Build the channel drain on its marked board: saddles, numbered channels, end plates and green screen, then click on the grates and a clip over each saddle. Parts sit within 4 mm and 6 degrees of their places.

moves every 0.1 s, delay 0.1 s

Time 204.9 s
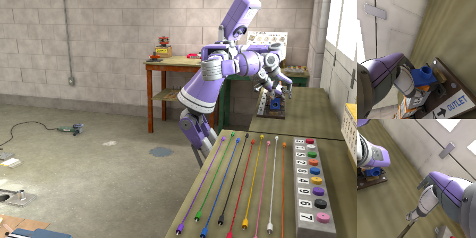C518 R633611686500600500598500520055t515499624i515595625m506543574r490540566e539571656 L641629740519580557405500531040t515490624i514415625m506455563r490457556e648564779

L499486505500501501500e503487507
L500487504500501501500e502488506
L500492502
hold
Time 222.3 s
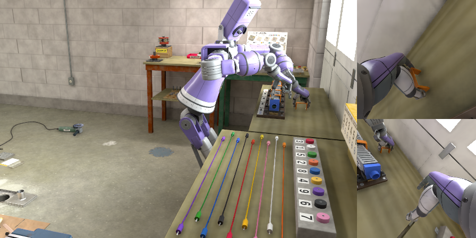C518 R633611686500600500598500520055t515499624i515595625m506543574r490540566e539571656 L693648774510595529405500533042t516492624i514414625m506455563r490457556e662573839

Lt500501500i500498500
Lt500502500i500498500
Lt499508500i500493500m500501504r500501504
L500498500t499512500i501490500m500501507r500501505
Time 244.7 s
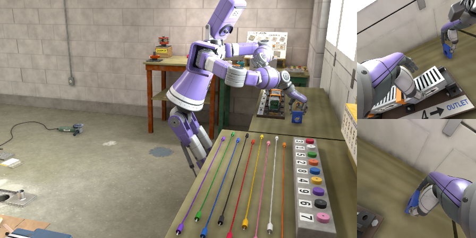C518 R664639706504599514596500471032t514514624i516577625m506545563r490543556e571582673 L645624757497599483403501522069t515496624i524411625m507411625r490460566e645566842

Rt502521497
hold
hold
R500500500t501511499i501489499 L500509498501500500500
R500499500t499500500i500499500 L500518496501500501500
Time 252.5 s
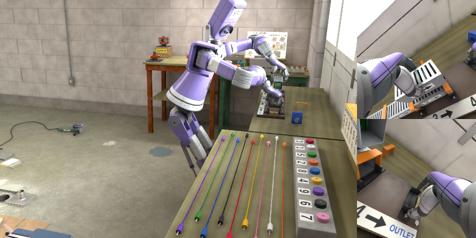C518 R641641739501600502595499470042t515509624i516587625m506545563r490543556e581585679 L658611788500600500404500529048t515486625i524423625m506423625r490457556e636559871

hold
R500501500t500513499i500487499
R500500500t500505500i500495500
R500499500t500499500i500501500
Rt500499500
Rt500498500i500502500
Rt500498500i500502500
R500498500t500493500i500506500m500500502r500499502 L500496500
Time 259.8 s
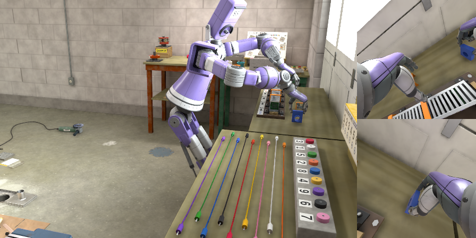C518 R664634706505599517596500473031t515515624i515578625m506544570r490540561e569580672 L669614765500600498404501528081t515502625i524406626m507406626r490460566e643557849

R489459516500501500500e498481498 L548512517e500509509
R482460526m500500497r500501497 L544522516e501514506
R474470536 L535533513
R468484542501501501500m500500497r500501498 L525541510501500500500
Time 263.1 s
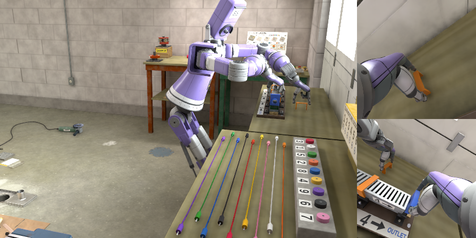C518 R641624738504599516596501471032t515515624i515578625m506545563r490543556e573577673 L693644774500600500404500529051t515498624i515408627m506456574r490460566e645573849

R499520500 L500503500t500495500i500490498
R499517500 Lt500498500i500494499
R500510500 Lt500491500i500505500m500500499r500500499
R500504500 Lt500498500i500506500m500501500r500500501
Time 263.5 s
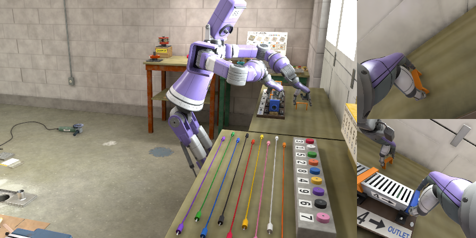C518 R640631738504599516596500471032t515515624i515578625m506545563r490543556e573581674 L693644774500600500404500529047t515493625i515405627m506456574r490460566e645574849

R500501499 Li500504499
R499501497 Lt500499500i500495499m500500501r500500501
R499502497 Lt500492500i500504501m500500499r500500498
R499503499 Lt501485499i501511501m500500497r500500497
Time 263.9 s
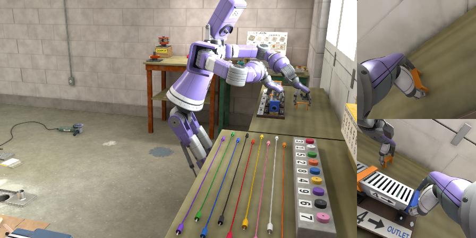C518 R640632737505599516596500471032t515515624i515578625m506545563r490543556e572581673 L693644774500600500404500529042t515489625i515407626m506457574r490460566e645574849

R500503501 Lt500503500i500503499m501500500r501500500
R501503501 Lt500499500i500499500m500500501r500500501
Lt500491499i500506501m500500499r500500499
Lt501482498i501513501m500500497r500500497
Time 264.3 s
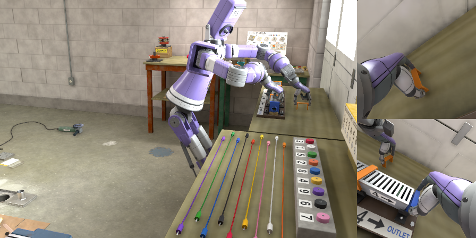C518 R640633737505599516596500471032t515515624i516577625m506545563r490543556e572582673 L693644774500600500404500529040t515487625i515408626m506457573r490460565e645574849

Li501516501r500500497
Lt501485498i501517500m500500497r500500497
Rt500514498i501486498 Lt501481497i501520500m500500497r500500497
Rt500505500i500495500 Lt502470493i502532497m500500497
R500500500t500499500i500501500 L500499500t502467492i502534496m500500497r500500497
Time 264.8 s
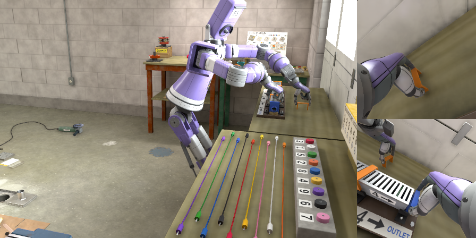C518 R640633737505599516596500471032t515514624i515578625m506545563r490543556e572582673 L693644774500600500404500529038t515486624i515410626m506457569r490460561e645574849

Rt500499500i500501500 L500493500m500500497
Rt500498500i500502500 L500485499m500500497r500499497
Rt500498500i500502500 L498475498t503467491i503534496m500500497
R500497500t500495500i500506500m500499502r500499502 L495469497e499481503
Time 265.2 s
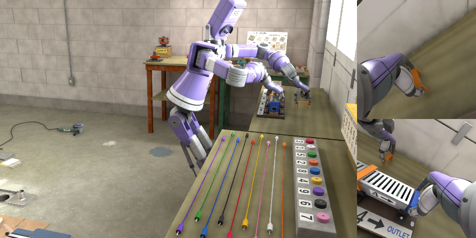C518 R640633737505599516596500471036t515512624i515580626m506545563r490543556e572582673 L693640773500600500404500529037t515485624i515410626m506457565r490459557e644571850

R499486499t500494500i500507500m500499505r500499505e499490498 L489462493m500499498r500499499e499477500
R498472496500498500500m500500506r500497506e495482496 L481458488e499476498
R493462487498494500500m500500506r500498506 L472462483e499479494
R487459476497491501500m500500506r500499505 L465469478m500499500r499499499e500482488
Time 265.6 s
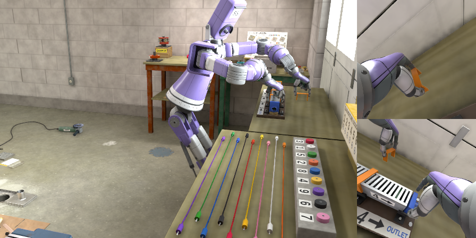C518 R640625736504599516596500473045t515506624i515587626m506545568r490541561e570576671 L687624770500600500404500529037t515485624i516410626m506456563r490458556e644562849

R480466465496489501500m500499505r500500504 L460480475e500485484
R476475457496488501500 L457486473
R474485452496487500500 L456493473
R472494450496487501500t500501500 L455499472
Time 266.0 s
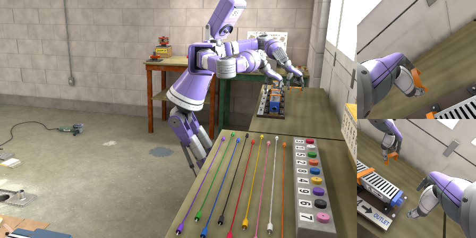C518 R631612721501599510599500488045t515506624i515587626m506544574r490540566e547570666 L670616760500600500404500529038t515485624i516410626m506455563r489457555e644557841

R472498450496488501500m500500501 L456499472
R472500449496488500500 L455500472500500501500e498494465
R473500451496488500500 L457501474e496494464
R473500452496488500500 L459501476e495497465
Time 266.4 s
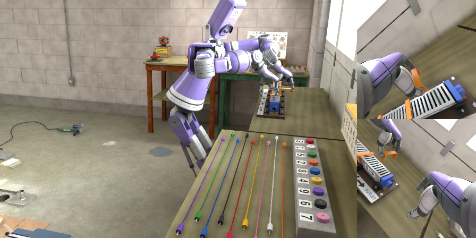C518 R619611700500600505600500506044t515506624i515587626m506544574r490540566e524571667 L652616748500600500404500528038t515485624i516410626m506455563r489457555e644555827

R477499460496490500500 L469505481e496502473
R482500468497492500500 L479510487e497504480
R490501482498495500500 L490509493
R497501493
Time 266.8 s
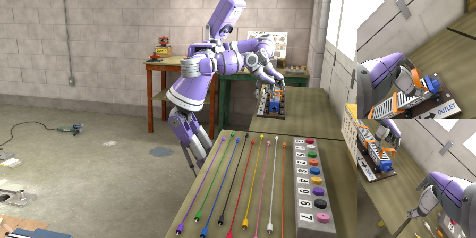C518 R610611684500600501598500519044t515506624i515587626m506544574r490540566e514571670 L640619741499600500404499529038t515485624i516410626m506455563r489457555e642556818

L500500500
hold
hold
L501503501499499500500
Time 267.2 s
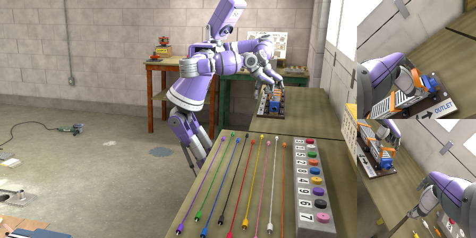C518 R610611683500600501598500520044t515506624i515587626m506544574r490540566e514571670 L639619741499600500404499529038t515485624i516410626m506455563r489457555e642556818

L501505501499499499500
L500507501
L499508500t504467492
L500509500
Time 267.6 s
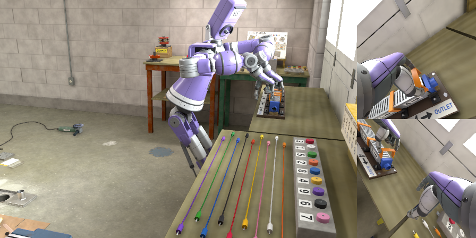C518 R610611683500600500598500520044t515506624i515587626m506544574r490540566e514571670 L640621741500600499404500528038t515485624i516410626m506455563r489457555e642558818

L500509500
hold
L500502500
hold
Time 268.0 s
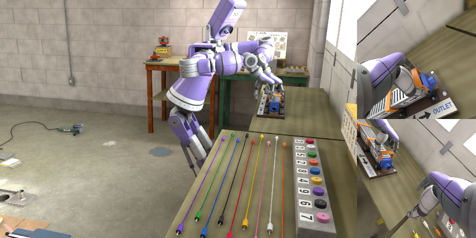C518 R610611683500600500598500520044t515506624i515587626m506544574r490540566e514571670 L640624741500600499404500528038t516485624i516410626m506455563r489457555e643560817

hold
L500507500
L500514500500501500500
L500517500
L500516501
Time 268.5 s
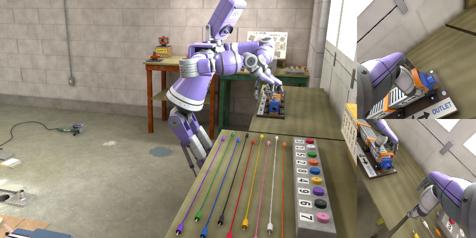C518 R610611683500600500598500520044t515506624i515587626m506544574r490540566e514571670 L640628741500600499404500529038t516485624i516410626m506455563r489457555e643563817

L500513500
L500511500e500503499
L500509500
L501512501
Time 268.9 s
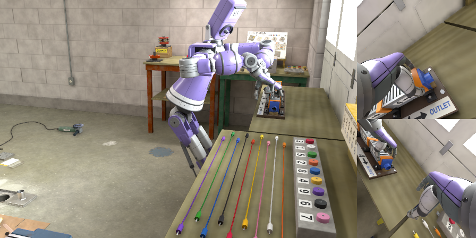C518 R610611683500600500598500520044t515506624i515587626m506544574r490540566e514570670 L640632741501600499404501529038t516485624i515410626m506455563r489457555e643564816

L501515501
L501516501t501467491
L500516501
hold
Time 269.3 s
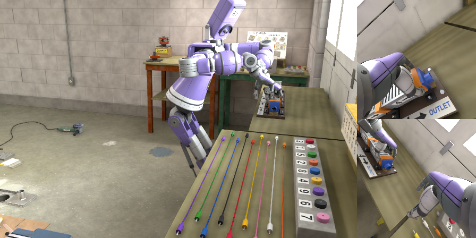C518 R610611684500600500598500520044t515506624i515587626m506544574r490540566e514570670 L640633741501600498404501529038t516485624i515410626m506455563r489457555e643565816

L501510501
L501505501
L501505501
hold
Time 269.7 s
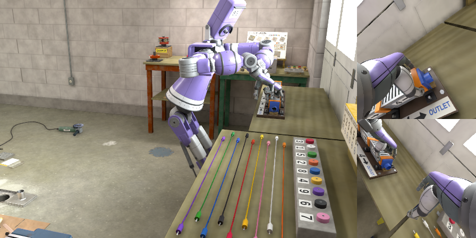C518 R610611683500600500598500520044t515506624i515587626m506544574r490540566e514571670 L640632741501600499404501528038t515485624i515410626m506455563r489457555e643565816

hold
hold
L500501501
L500497501
hold
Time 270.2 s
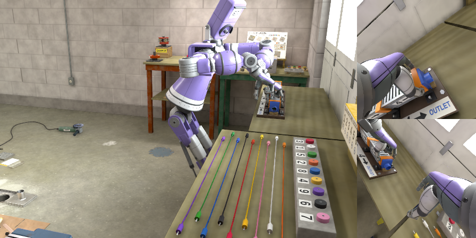C518 R610611683500600500598500520044t515506624i515587626m506544574r490540566e514571670 L640632741500600499404501528038t515485624i515410626m506455563r489457555e643564817

L500497500
L500498500
hold
hold
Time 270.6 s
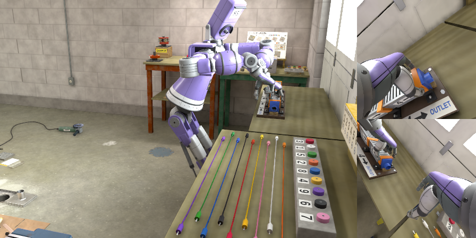C518 R610611683500600500598500520044t515506624i515587626m506544574r490540566e514570670 L640631741500600499404500528038t515485624i515410626m506455563r489457555e643564817

L500501500t502475495i501526498
L501503500t500491499i500509500
L502503499t500501500i500499500
L503501499t500501500
R500500500 L504501499t500501500i501498501
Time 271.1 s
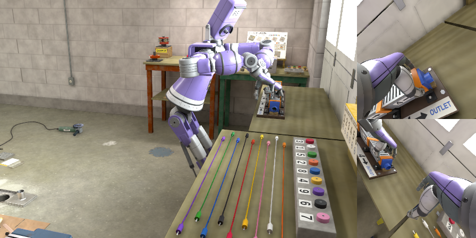C518 R610611683500600500598500520044t515506624i515587626m506544574r490540566e514570670 L640632741500600499404500528041t515488624i515409626m506455563r489457555e643565817

L504499500
L503489502t500502500i500496500m500500501r500500501e500490504
L503478506t499510500i499492499m500501505r500502505e500484508
L506472519t499514500i499493499m500502507r501503506e502481523
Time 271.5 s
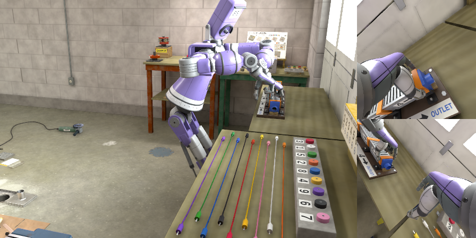C518 R610611683500600501598500520044t515506624i515587626m506544574r490540566e514571670 L641629741500600499404501528046t516492624i516405626m506455563r489457556e643561818

L510475533i500497500m500502508r501503507e504483539
L514483544500501500500t500503500i500502500m500500506r501501506e503488548
L515493548i500504500e501494552
L515498549501501500500t500497500i500503499m500499502
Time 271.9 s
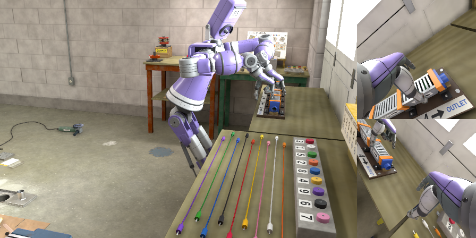C518 R610611683500600501598500520044t515506624i515587626m506544574r490540566e514571670 L646620755501600499404501529059t515503624i515402626m506457572r490460564e644556837

L514501547i500503500
L511507538501501501500m500500501r500500501
L508511526i500501500
L504509513
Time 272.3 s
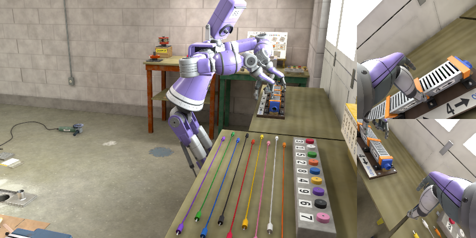C518 R610611683500600501598500520044t515506624i515587626m506544574r490540566e514570670 L651622773500600499405500531055t515501624i515405626m506456574r490460566e642559855

hold
L500500500
hold
L501501500
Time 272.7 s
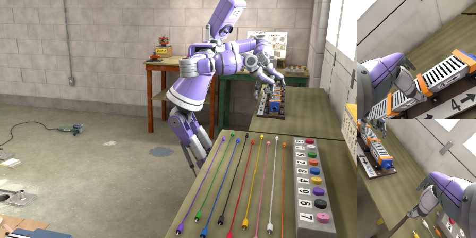C518 R610611683500600500598500520044t515506624i515587626m506544574r490540566e514570670 L652623775500600500405500531055t515501624i515406625m506456574r490460566e642559856

L501508499500499500500
L501515499500498501500e502505494
L500518499
L500516500500499501500t500496500i500504500
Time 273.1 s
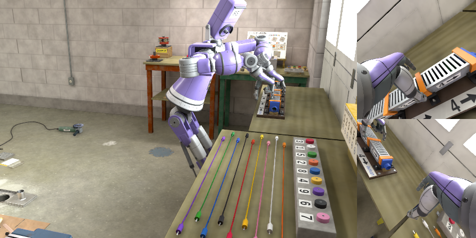C518 R610611683500600500598500520044t515506624i515587626m506544574r490540566e514571670 L652628775499600500404499529055t515501624i515406625m506456574r490460566e643561854

L500513500t500494500i500506500
L501507500t500494500i500506500
L500503500t500494500i500506500
Lt500494500i500506500
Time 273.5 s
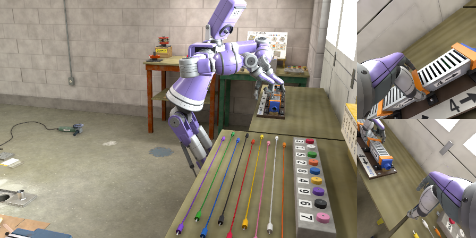C518 R610611683500600500598500520044t515506624i515587626m506544574r490540566e514571670 L652632775498600500404498528046t515495624i515412625m506456574r490460566e643563854

Lt500499500i500506500
Lt500498500i500502500
Lt501485500i501514500m500500499r500499498
Lt502471497i502526497m500500497r500500497
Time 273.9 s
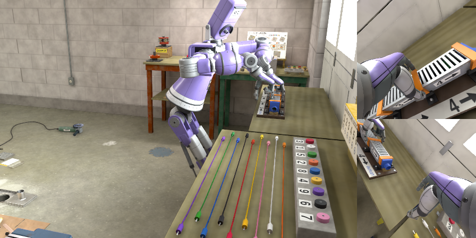C518 R610611683500600500598500520044t515506624i515587626m506544574r490540566e514571670 L652632775498600500404498528043t515493624i515415625m506456574r490460566e643563854

L500502500t502463494i503535493
L500505500m500500497r500500497
L500509500t503463493i504535492m500500497r500500497
L500512500i504535492m500500497
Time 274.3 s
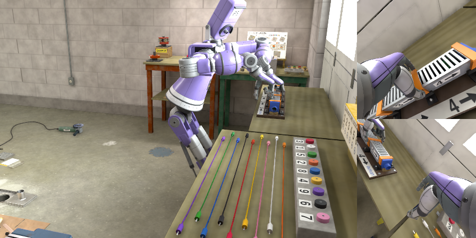C518 R610611683500600500598500520044t515506624i515587626m506544574r490540566e514571670 L652632775499600500404499528040t514492624i515417625m506456570r490460562e643564854

L500514501m500500497r500500497
L500517501
Lm500500497r500499497
hold
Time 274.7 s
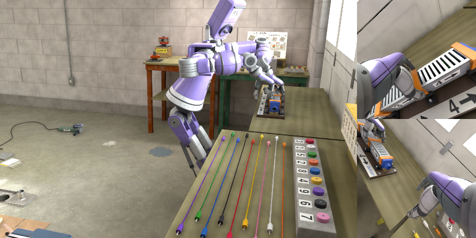C518 R610611683500600500598500520044t515506624i515587626m506544574r490540566e514571670 L652633774499600499404499528041t513493624i515418625m506456567r490460559e643565854

L500510501
L500505501m500499497r499499499
L500505501
hold
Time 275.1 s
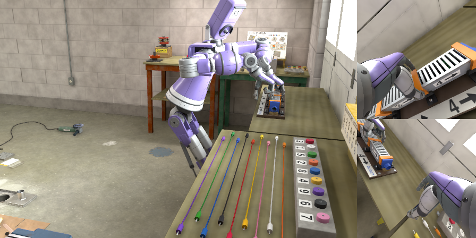C518 R610611683500600500598500520044t515506624i515587626m506544574r490540566e514571670 L652632774498600500404498528041t513493624i516418625m506455563r490458557e643565854

Lt504462493r500499499
hold
L500505501
L500501501
L500497501e499494499
L500497500
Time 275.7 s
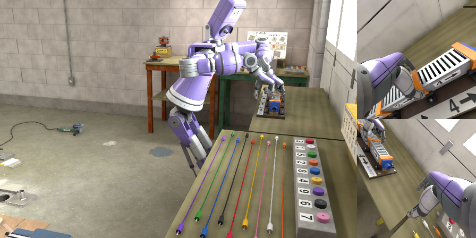C518 R610611683500600500598500520044t515506624i515587626m506544574r490540566e514571670 L652632775498600500404498528041t514493624i516418625m506455563r490457556e643564854

L500497500
hold
hold
hold
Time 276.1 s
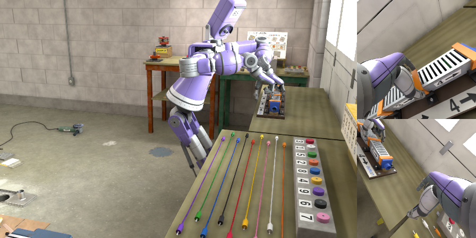C518 R610611683500600500598500520044t515506624i515587626m506544574r490540566e514570670 L652631775498600500404498528041t514493624i516418625m506455563r490457556e643563854

L500501500t502471496i501526495
L500503500t500490500i500509500
Lt500501500i500499500
Lt500501500i501499500
Lt500502500i500499500
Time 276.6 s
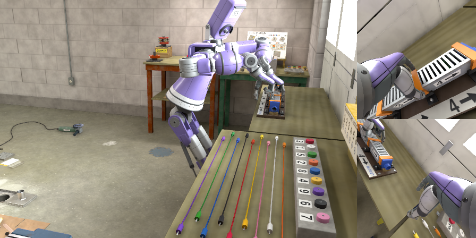C518 R610611683500600500598500520044t515506624i515587626m506544574r490540566e514570670 L652632775498600500404498528044t514495624i516416625m506455563r490457556e643563854

L500498500t500502500i500498500
L500488500t500504500i500495500m500500502r500501502
L499475500t501506500i500491500m500501506r500501505
L498461501t501504500m500502507r500501505
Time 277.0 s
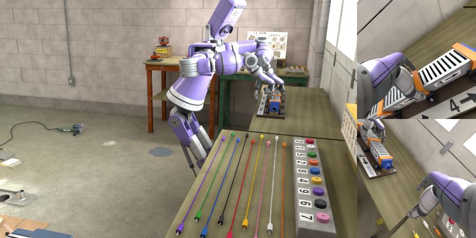C518 R610611683500600500598500520044t515506624i515587626m506544574r490540566e514570670 L652629775498600500404499528049t514498624i516412625m506455564r490458557e643561855

L495454501i499496500m500501507r500501506e494473506
L488452503m500500506r500501505e493471505
L480458506r500501504e491474505
Re500499500 L475473508e493481504
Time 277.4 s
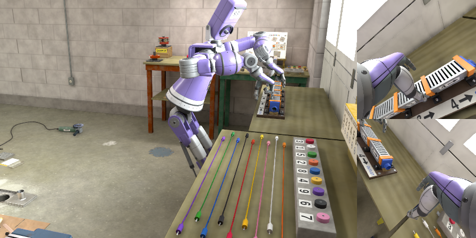C518 R610611683500600501598500520044t515506624i515587626m506544574r490540566e514570670 L648610776499600500404499528055t515501624i515406625m506457573r490459564e639550857

L474494508
L482500505r500500501
hold
hold
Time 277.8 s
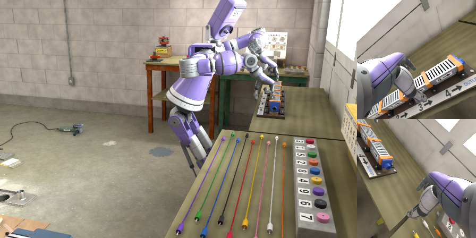C518 R610611683500600500598500520044t515506624i515587626m506544574r490540566e514571670 L640606778499600500404499528055t515501624i515406625m506456574r490460566e639548858

hold
hold
hold
hold
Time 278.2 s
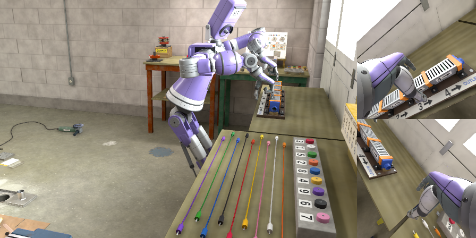C518 R610611683500600500598500520044t515506624i515587626m506544574r490540566e514571670 L640606778498600500404499528055t515501624i515406625m506456574r490460566e639548858

hold
hold
hold
hold
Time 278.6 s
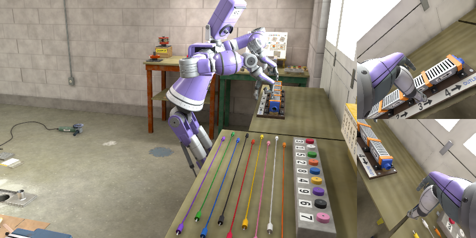C518 R610611683500600500598500520044t515506624i515587626m506544574r490540566e514571670 L640606778498600500404498528055t515501624i515406625m506456574r490460566e639548858

hold
hold
hold
hold
